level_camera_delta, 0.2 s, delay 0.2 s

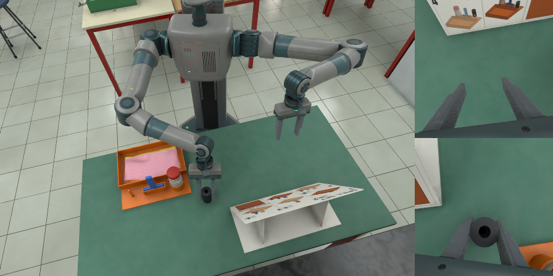R -67 1050 422, -1 91 -41, -100 0 2, 43. L 284 888 626, 4 99 -15, -97 0 -24, 72. Base. Camera 1096, -5 82 57, 100 6 0

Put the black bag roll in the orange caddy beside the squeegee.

R500489499500500500490 L500500500 B500500500
